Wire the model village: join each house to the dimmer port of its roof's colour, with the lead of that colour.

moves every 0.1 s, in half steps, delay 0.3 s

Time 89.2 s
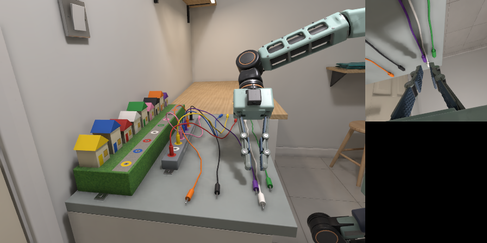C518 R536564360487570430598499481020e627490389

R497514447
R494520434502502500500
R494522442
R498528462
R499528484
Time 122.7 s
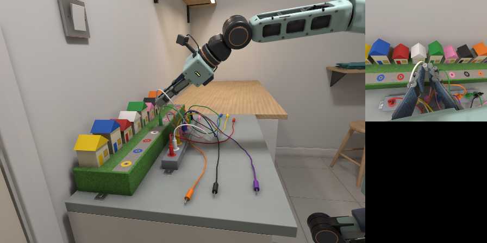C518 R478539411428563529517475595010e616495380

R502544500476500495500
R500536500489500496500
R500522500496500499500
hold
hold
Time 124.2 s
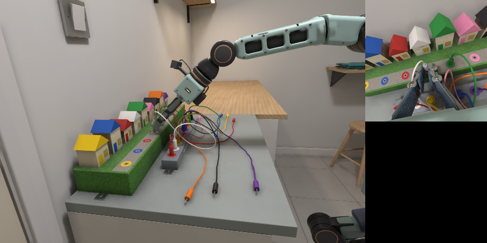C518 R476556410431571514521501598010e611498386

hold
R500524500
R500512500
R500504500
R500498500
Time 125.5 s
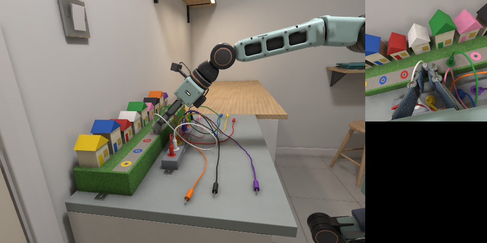C518 R476557410432572514521501598010e610499387

hold
R500496500500500500510
hold
hold
hold
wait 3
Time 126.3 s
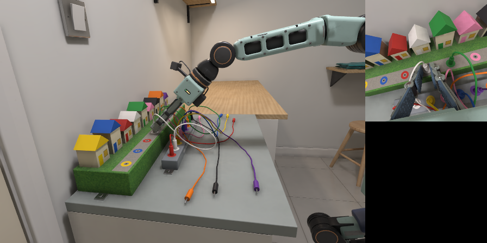C518 R476556410431572514521501598020e610499387

hold
R500502500
hold
R500502500
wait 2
R520480496
R541458491498502500500
R559434490489510494500
R567430486478518484500
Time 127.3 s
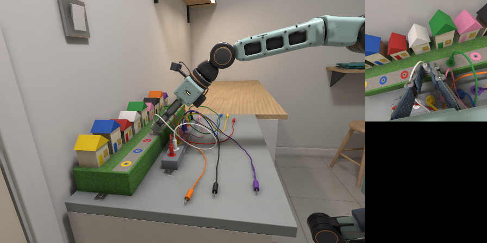C518 R476557410432572514521501598020e612498386

R564438482469526478500
R559460477462532475500
R557484472458536474500
R562500464460534474500
R563512458459534472500
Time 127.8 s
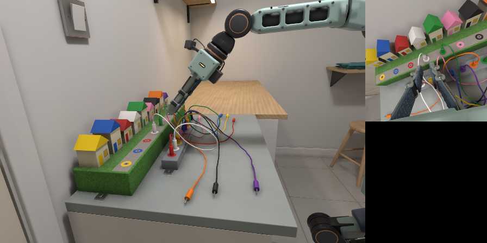C518 R492540406442581510537516592020e619493386

R566518453457534472500
R566520453457534472500
R566518453457534472500
R566518453457536472500
R566518453457536472500
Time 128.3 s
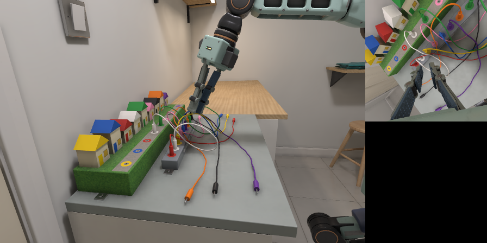C518 R510541396463593491569533565020e620493386

R566518453458534474500
R564518454460532474500
R558522457459534472500
R551526461459534472500
R540536465460532474500
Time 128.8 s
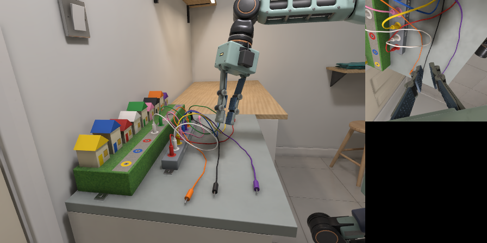C518 R528546383479591464592531524020e628489387

R526546470460532476500
R512552479465528479500
R503552485472524481500
R498544490483514487500
R498534492492506493500
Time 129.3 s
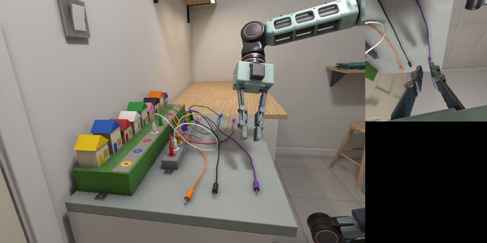C518 R538556373484576438599509485020e631488389

R499520494498502498500
hold
R500500500
hold
R499500496500500500497
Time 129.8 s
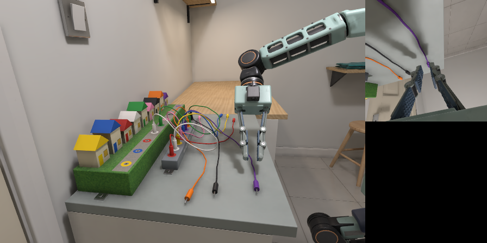C518 R538565371483570431597499476020e628490390

R497506474
R494512450
R491518439
R490524441
R494528460500500502500
R498528482
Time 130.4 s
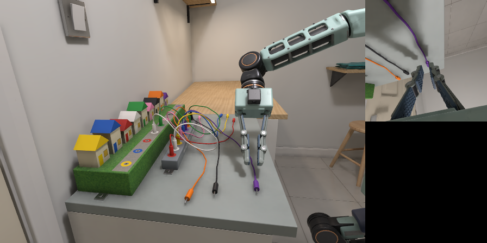C518 R537566364483570431597499476017e628489388

R499516496
hold
hold
hold
hold
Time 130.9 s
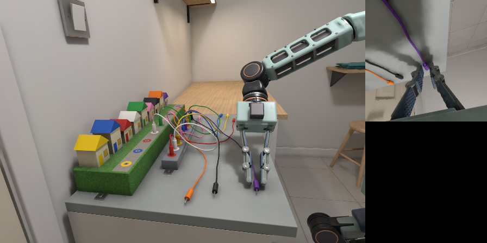C518 R536572357483570431597500476017e627490387

R500500500500500500482
hold
hold
hold
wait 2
R497488507507500503500
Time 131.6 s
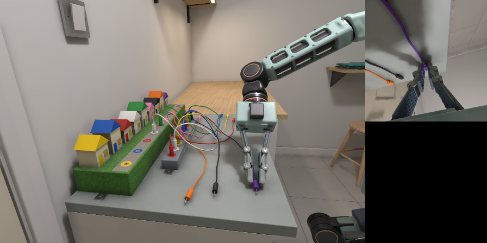C518 R536572357483570431597500476010e627490387

R494466518518500506500
R491440535530502514500
R485420556541502520500
R482422577543498522500
R479444596539494520500
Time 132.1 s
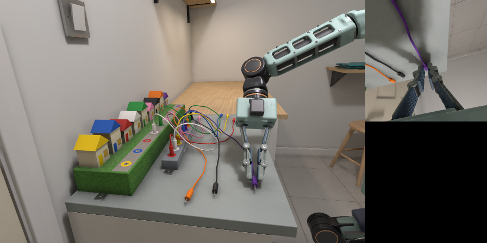C518 R535567360480575437597506476010e633488386

R478464611535492521500
R478470619533490522500
R478474617533490520500
R478476617532490518500
R480476619532490518500
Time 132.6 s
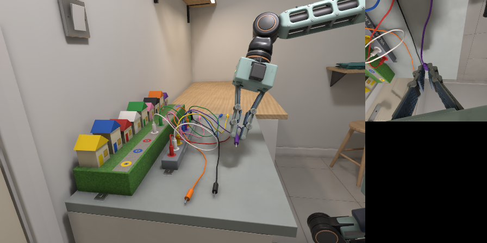C518 R529550388464588469593535489010e639486387

R482476616531490520500
R479476615531490520500
R477476615533490520500
R471478616533486520500
R469480615533480520500
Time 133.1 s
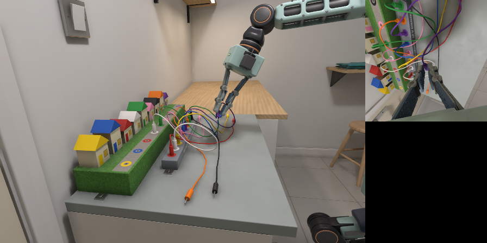C518 R524544417451586488586550509010e638486390

R463482616535476519500
R458486611537470519500
R453490606538466516500
R450492604538462516500
R449492599538462516500
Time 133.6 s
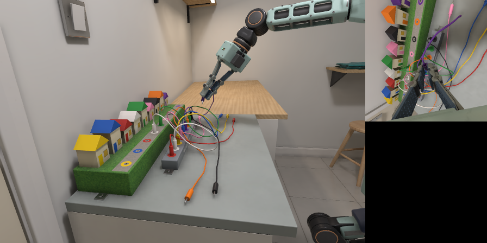C518 R515539448437578503572557541010e630490398

R448494601538460516500
R447496597538460515500
R448498595537460513500
R457510578538466506500
R471528557538476498500
